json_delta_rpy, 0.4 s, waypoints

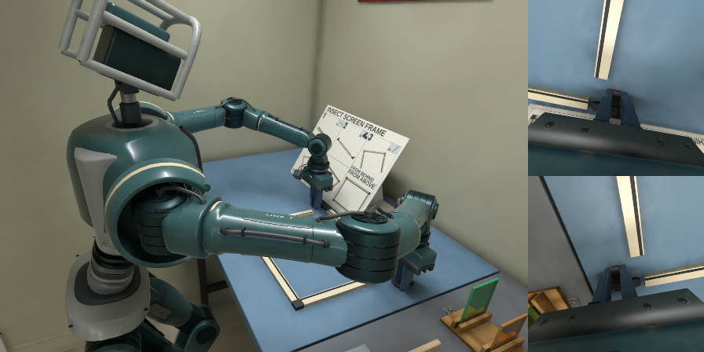R 553 -283 862, 0 -1 -100, 1 100 -1, 15. L 555 106 863, 1 -1 -100, 0 100 -1, 15. Base. Camera 7 -715 1436, 36 82 -44, 92 -40 1

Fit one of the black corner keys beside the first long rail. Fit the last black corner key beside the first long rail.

{"right": {"position": {"x": -1.0, "y": 2.6, "z": 0.0}, "grip": 0.00}, "left": {"position": {"x": -1.8, "y": 0.8, "z": 0.0}, "rotation": {"roll": -0.1, "pitch": 0.5, "yaw": 0.4}, "grip": 0.00}, "base": {"forward": 0.0, "left": 0.1, "turn_left": 0.0}}
